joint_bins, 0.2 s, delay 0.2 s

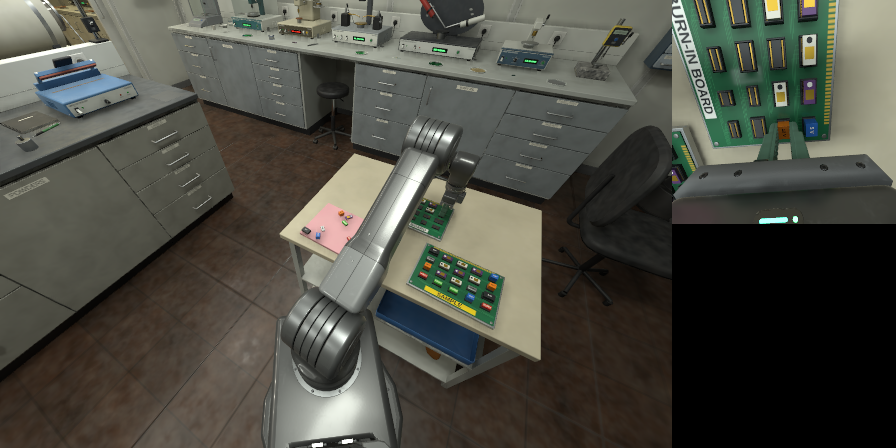R joints 40 71 44 0 65 -93, 550 -502 41, 0 0 -100, 79 -61 0, 15. Torso joints 408. Base. Camera -91 -9 737, 66 -6 -75, -9 -100 0

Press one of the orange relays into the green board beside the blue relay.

128 129 128 128 128 128 0 128 128 128 128
